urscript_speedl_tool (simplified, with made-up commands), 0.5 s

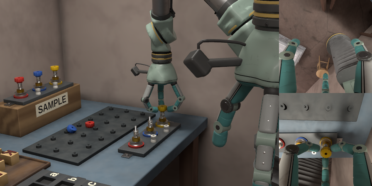R 59 409 1219, 0 100 0, 85 0 53, 33, tips 0 -24 133, 21 12 133, -21 12 132. L 147 210 447, 0 100 0, -59 0 81, 142, tips 0 82 147, 71 -41 147, -71 -41 147. Base. Camera 468, -1 28 96, 100 2 0

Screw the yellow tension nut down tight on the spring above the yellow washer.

right: speedl(in_tool([0.001, -0.001, 0.000, 0.00, -0.01, 0.82]), a=5)
right: rq_move(217)
right: set_thumb([0.000, 0.014, 0.000])
right: set_index([-0.006, -0.002, 0.001])
right: set_middle([0.011, -0.007, 0.000])
left: speedl(in_tool([0.000, 0.000, 0.000, 0.00, 0.00, 0.00]), a=5)
left: rq_move(0)
left: set_thumb([0.000, 0.000, 0.000])
left: set_index([0.000, 0.000, 0.000])
left: set_middle([0.000, 0.000, 0.000])
set_base([0.000, 0.000, 0.000])
